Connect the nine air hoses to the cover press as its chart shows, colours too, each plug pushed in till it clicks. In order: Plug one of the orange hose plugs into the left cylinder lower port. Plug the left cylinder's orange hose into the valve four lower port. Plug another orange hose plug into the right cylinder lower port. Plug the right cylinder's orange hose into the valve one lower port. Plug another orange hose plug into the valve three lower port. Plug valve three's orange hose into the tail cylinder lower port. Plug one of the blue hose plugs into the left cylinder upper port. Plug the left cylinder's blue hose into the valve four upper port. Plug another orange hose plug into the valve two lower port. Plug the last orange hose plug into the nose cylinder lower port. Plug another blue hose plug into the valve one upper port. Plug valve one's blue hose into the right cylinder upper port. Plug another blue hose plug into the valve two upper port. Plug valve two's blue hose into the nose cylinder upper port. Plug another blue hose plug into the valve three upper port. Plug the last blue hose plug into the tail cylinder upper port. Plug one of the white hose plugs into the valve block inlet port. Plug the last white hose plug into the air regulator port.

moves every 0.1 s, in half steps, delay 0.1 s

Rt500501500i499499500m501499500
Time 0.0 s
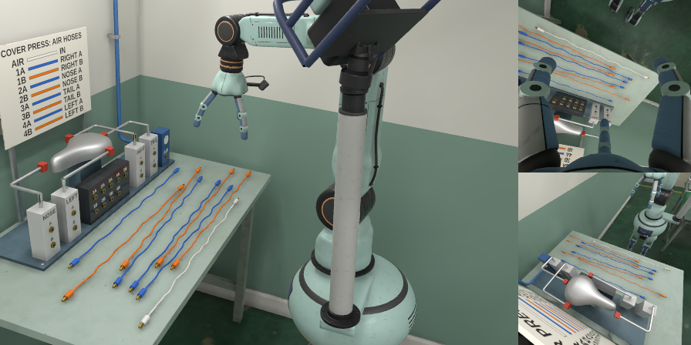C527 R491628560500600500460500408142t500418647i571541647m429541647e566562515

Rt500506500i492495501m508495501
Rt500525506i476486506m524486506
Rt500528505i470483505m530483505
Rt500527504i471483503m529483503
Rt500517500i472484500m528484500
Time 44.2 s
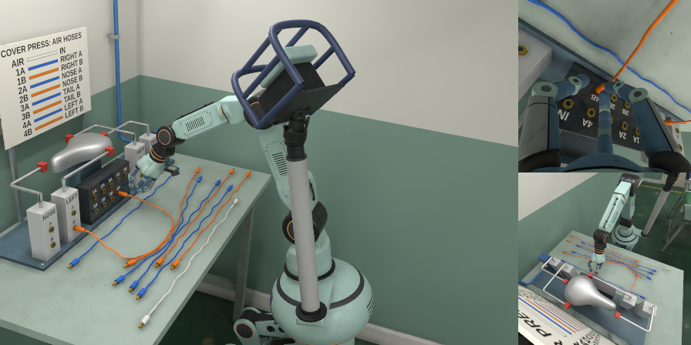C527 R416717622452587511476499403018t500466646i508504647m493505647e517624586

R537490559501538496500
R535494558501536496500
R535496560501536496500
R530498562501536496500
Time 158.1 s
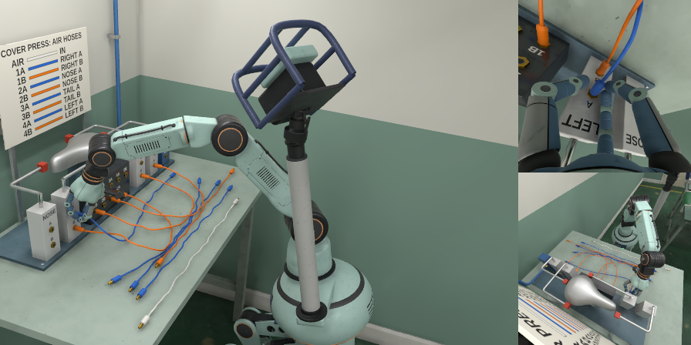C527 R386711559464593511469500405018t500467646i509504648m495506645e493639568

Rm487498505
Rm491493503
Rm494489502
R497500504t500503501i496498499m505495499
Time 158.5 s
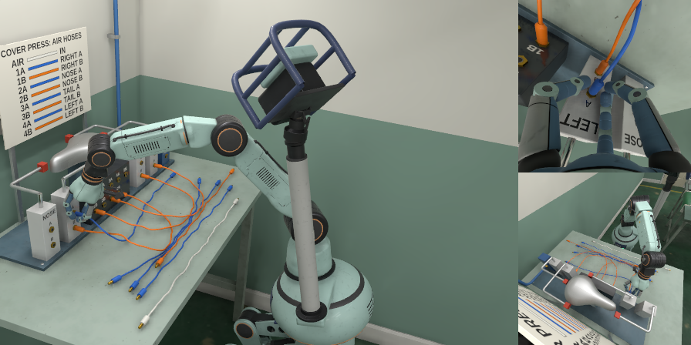C527 R386711559464593511470500405018t500469646i507504647m491507648e492639568

R506502503500496502500m506496499
R514502500501492506500t500503501
R525500496502486511500t500504501
R529498495504482515500t500505500i498500499m503499498
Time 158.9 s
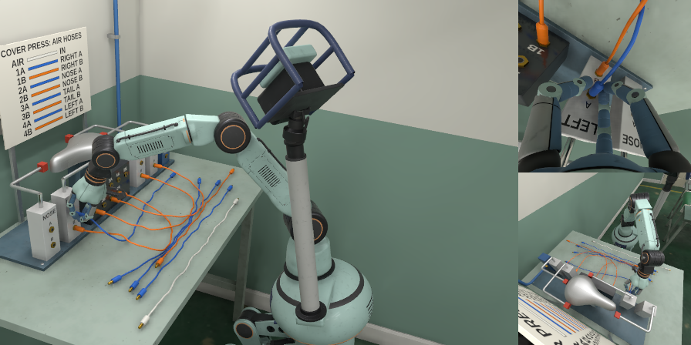C527 R388712559461591511474500403013t500472647i506503647m493503648e495637569

R523500498502482514500t500505500
R512500500502484512500t500506499
R504500503501490506500t500505500m503500499
Rt500505500
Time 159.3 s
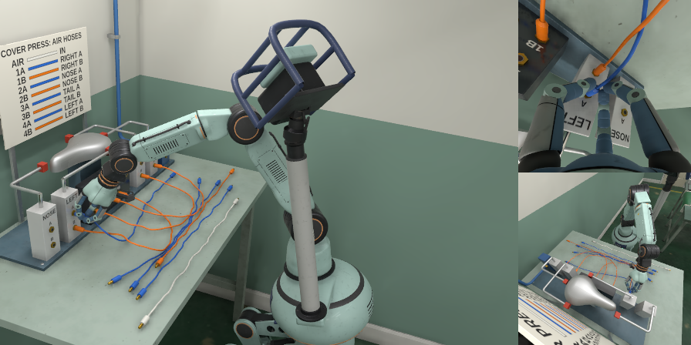C527 R391711558450587507487500401008t500478646i506503647m493502648e503631571

Rt500505500
Rt500505500
Rt500506498i491495495m511495494
Rt500506497
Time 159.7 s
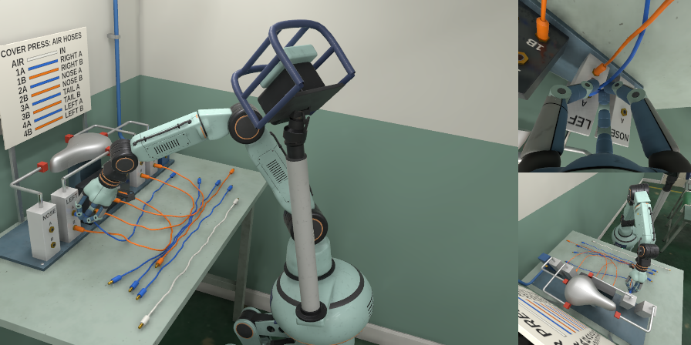C527 R391711558451587506487500401005t500483647i506503647m493503648e504630571

R498502502i490495495m511494494
R493500503
R489500506
R483502507
R480502509
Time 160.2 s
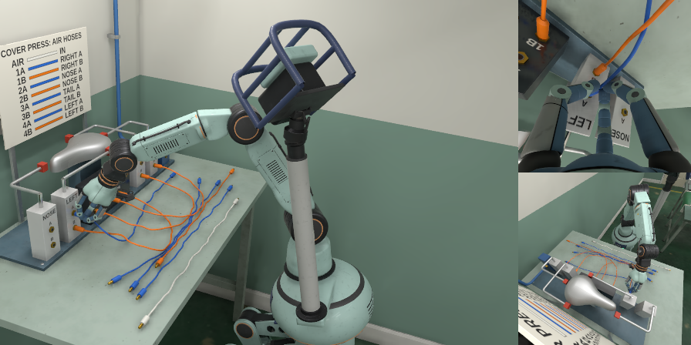C527 R391711559451587506487500401003t500483646i507502647m496502647e503631571

R478500509
R476500508m508494495
R481500505
R481502505i488495494
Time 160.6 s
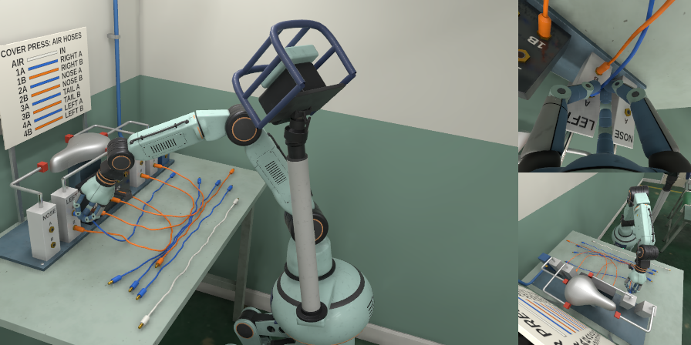C527 R389711560451587506487500401003t500485645i508503648m498504647e502632571

hold
hold
R494502501
R503502496
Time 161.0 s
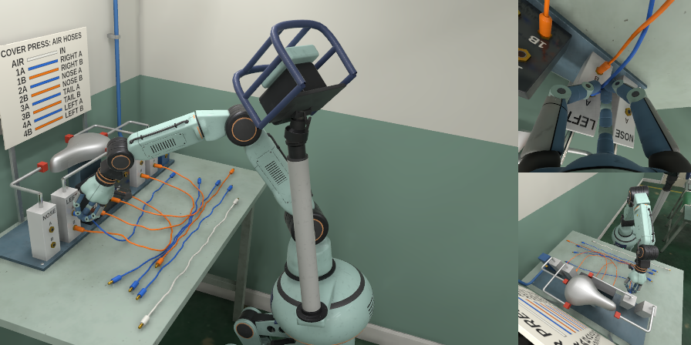C527 R389711560451587506486500401003t500485645i509503648m498504647e501632571

R505502497
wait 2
R500500500
hold
Rt500479500i499502499m497501500
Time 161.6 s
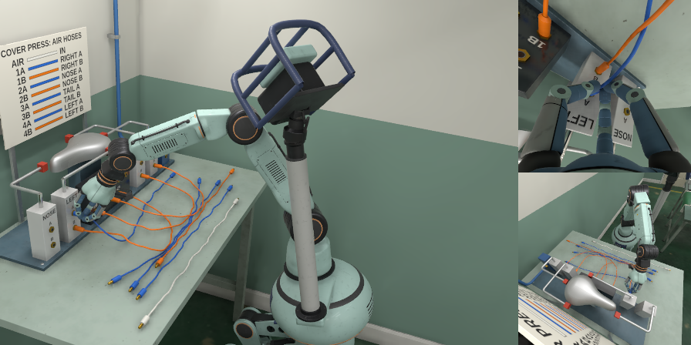C527 R390711559451587506487500401003t500484646i508502648m496503647e503631571

Rt500479497
Rt500482495
Rt500490499
Rt500499503i499500499
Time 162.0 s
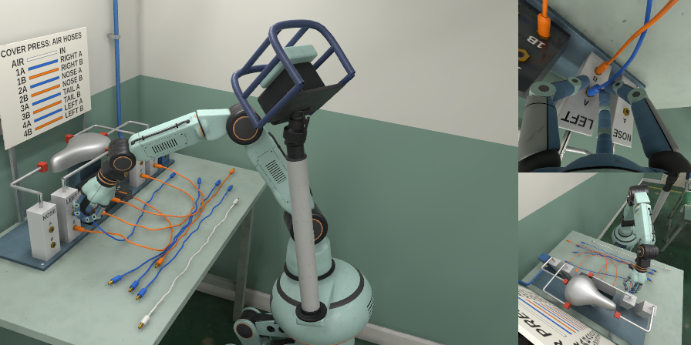C527 R390711559451587506487500401018t500465643i508504648m494504647e503631571

Rt500502504m500500499
Rt500504503
Rt500503501
hold
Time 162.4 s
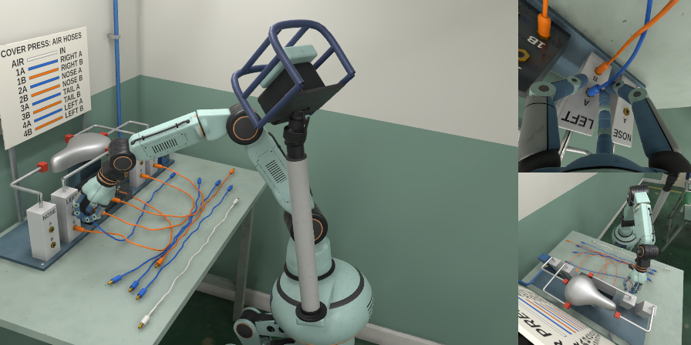C527 R390711559451587506487500401019t500465646i508504647m493504647e503631571

hold
R509500497500498500500t500505500i494497499m504497500
R519500495502494502500
R521502495502494502500t500505500m505497500
